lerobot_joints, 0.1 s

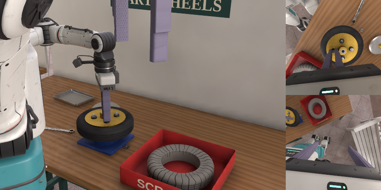R joints -2 138 47 93 148 -115 40, 280 -277 492, 0 0 -100, 0 -100 0, 128. L joints 89 51 -87 120 91 -92 -123, 389 196 120, 0 0 -100, 20 98 0, 12. Torso joints 363. Base. Camera 53 -747 620, 41 82 -39, 90 -44 1
{"right_j1.pos": -1.8, "right_j2.pos": 137.9, "right_j3.pos": 47.2, "right_j4.pos": 93.1, "right_j5.pos": 148.1, "right_j6.pos": -115.4, "right_j7.pos": 40.1, "right_grip.pos": 100, "left_j1.pos": 89.4, "left_j2.pos": 50.7, "left_j3.pos": -87.0, "left_j4.pos": 119.7, "left_j5.pos": 90.7, "left_j6.pos": -92.3, "left_j7.pos": -122.7, "left_grip.pos": 9, "t1.pos": 362.5, "forward.pos": 0.0, "left.pos": 0.0, "turn_left.pos": 0.0}

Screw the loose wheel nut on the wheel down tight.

{"right_j1.pos": -1.8, "right_j2.pos": 137.9, "right_j3.pos": 47.2, "right_j4.pos": 93.1, "right_j5.pos": 148.0, "right_j6.pos": -115.4, "right_j7.pos": 40.1, "right_grip.pos": 100, "left_j1.pos": 88.9, "left_j2.pos": 50.6, "left_j3.pos": -86.6, "left_j4.pos": 119.8, "left_j5.pos": 90.5, "left_j6.pos": -92.5, "left_j7.pos": -133.4, "left_grip.pos": 0, "t1.pos": 362.4, "forward.pos": 0.1, "left.pos": 0.1, "turn_left.pos": 0.0}
